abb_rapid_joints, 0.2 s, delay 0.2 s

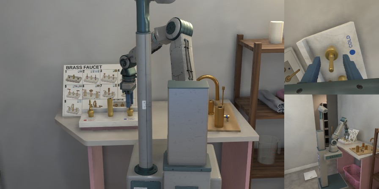R joints 1 28 46 107 156 -55 154, 447 269 116, 1 0 -100, -99 14 -1, 45. Torso joints 496. Base. Camera -1300 52 706, 95 8 -29, 8 -100 -2
MoveAbsJ [0.8,27.7,45.8,107.2,155.8,-55.0,153.8], vmax, fine, tool0;
g_MoveTo 45.4;
Set_torso [496.3];
Set_base [0.0,0.0,0.0];

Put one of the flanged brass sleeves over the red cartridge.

MoveAbsJ [5.0,25.2,50.4,102.1,154.1,-67.2,138.7], vmax, fine, tool0;
g_MoveTo 63.6;
Set_base [-0.1,0.0,0.0];
